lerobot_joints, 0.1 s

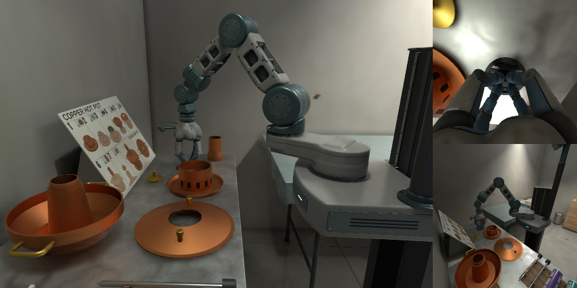R joints 36 -7 31 110 0 39 92, 526 -279 849, 1 -1 -100, -51 -86 0, 13, tips 0 -14 158, 16 0 158, 0 18 158, -16 0 158. Torso joints 590. Base. Camera 328 739 1223, 8 -96 -28, -100 -9 0
{"j1.pos": 36.0, "j2.pos": -7.5, "j3.pos": 30.8, "j4.pos": 109.7, "j5.pos": 0.2, "j6.pos": 38.9, "j7.pos": 91.9, "grip.pos": 8, "thumb_x.pos": 0.0, "thumb_y.pos": -13.7, "thumb_z.pos": 157.6, "index_x.pos": 15.6, "index_y.pos": 0.0, "index_z.pos": 158.1, "middle_x.pos": 0.0, "middle_y.pos": 17.8, "middle_z.pos": 158.1, "ring_x.pos": -15.9, "ring_y.pos": 0.0, "ring_z.pos": 158.0, "t1.pos": 590.0, "forward.pos": 0.0, "left.pos": 0.0, "turn_left.pos": 0.0}

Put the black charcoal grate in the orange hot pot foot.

{"j1.pos": 35.9, "j2.pos": -7.4, "j3.pos": 29.4, "j4.pos": 110.0, "j5.pos": 0.2, "j6.pos": 39.9, "j7.pos": 92.0, "grip.pos": 0, "thumb_x.pos": 0.0, "thumb_y.pos": -3.5, "thumb_z.pos": 152.4, "index_x.pos": 1.5, "index_y.pos": 0.0, "index_z.pos": 150.2, "middle_x.pos": 0.0, "middle_y.pos": 1.9, "middle_z.pos": 150.1, "ring_x.pos": -1.0, "ring_y.pos": 0.0, "ring_z.pos": 150.1, "t1.pos": 590.0, "forward.pos": -0.1, "left.pos": 0.0, "turn_left.pos": 0.0}
